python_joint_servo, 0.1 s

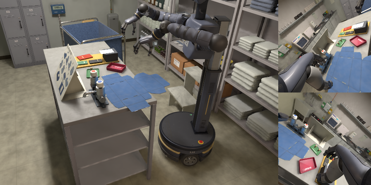R joints 86 45 -64 112 66 -76 40, 559 -118 1145, 16 7 -98, 89 42 17, 62, tips 15 8 125, 21 86 126, 4 86 125, -12 86 122, -27 85 110. L joints -5 109 23 125 93 -53 32, 467 301 1164, 13 -4 -99, -96 26 -14, 62, tips 15 -9 125, 21 -86 126, 4 -86 125, -12 -86 122, -27 -88 110. Torso joints 707. Base. Camera 556 1651 1748, -4 -84 -55, -100 4 2
right.servo_j([1.504, 0.792, -1.124, 1.962, 1.147, -1.328, 0.705])
right.gripper.move(0.062)
right.move_thumb(0.015, 0.008, 0.125)
right.move_index(0.021, 0.086, 0.126)
right.move_middle(0.004, 0.086, 0.125)
right.move_ring(-0.012, 0.086, 0.122)
right.move_little(-0.027, 0.085, 0.110)
left.servo_j([-0.086, 1.901, 0.396, 2.180, 1.632, -0.924, 0.558])
left.gripper.move(0.062)
left.move_thumb(0.015, -0.009, 0.125)
left.move_index(0.021, -0.086, 0.126)
left.move_middle(0.004, -0.086, 0.125)
left.move_ring(-0.012, -0.086, 0.122)
left.move_little(-0.027, -0.088, 0.110)
torso.move(0.707)
base.move(0.000, 0.000, 0.000)

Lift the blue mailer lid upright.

right.servo_j([1.504, 0.795, -1.123, 1.967, 1.147, -1.328, 0.706])
right.move_middle(0.004, 0.085, 0.125)
right.move_little(-0.028, 0.090, 0.109)
left.servo_j([-0.082, 1.900, 0.396, 2.183, 1.630, -0.927, 0.561])
left.move_thumb(0.015, -0.008, 0.125)
left.move_middle(0.004, -0.085, 0.125)
base.move(0.000, 0.000, 0.112)
